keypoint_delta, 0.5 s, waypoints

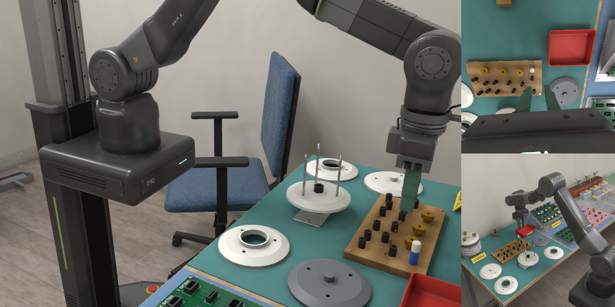R 287 337 612, -1 100 0, -48 0 -88, 26. Base. Camera 480, 0 39 92, 100 0 0

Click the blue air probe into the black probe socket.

R530559501501500500502500500 B500500500
